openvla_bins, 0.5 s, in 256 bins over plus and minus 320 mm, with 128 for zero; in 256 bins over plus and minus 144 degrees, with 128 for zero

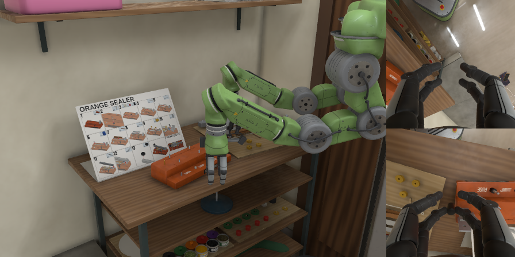R 154 16 1514, 2 92 39, -68 30 -67, 27, tips 18 -22 146, 18 22 147, -18 14 147, -18 -13 147. L 70 150 1133, 1 93 38, 4 38 -92, 35, tips 18 25 147, 18 -25 147, -18 -25 147, -18 25 147. Base. Camera 716, -1 -92 -38

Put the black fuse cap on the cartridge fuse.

101 147 96 128 129 129 55 128 128 128 128 128 128 128 128 128 128 128 128 128 128 128 128 128 128 71 128 128 128 128 128 128 128 128 128 128 128 128 128 128 128
